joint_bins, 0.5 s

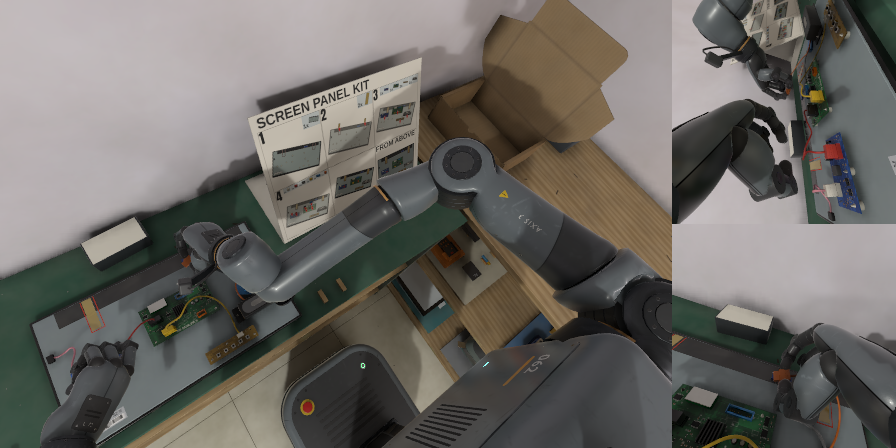R joints 85 15 -99 87 37 -57 128, 560 215 53, 4 37 -93, 100 -8 1, 2, tips 17 33 107, 25 59 109, 6 45 64, -14 43 56. L joints -39 50 24 133 83 -34 -81, 457 403 97, 73 19 -66, -41 89 -19, 12, tips 17 -26 108, 26 -67 109, 6 -43 75, -13 -40 67. Torso joints 617. Base. Camera 280 196 733, 27 -38 -89, -54 -82 18

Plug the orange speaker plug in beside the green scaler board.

153 137 117 155 139 135 77 0 128 128 128 128 128 128 128 128 128 128 128 128 128 128 127 128 128 128 127 33 128 128 128 128 128 128 128 128 128 128 128 128 129 128 128 128
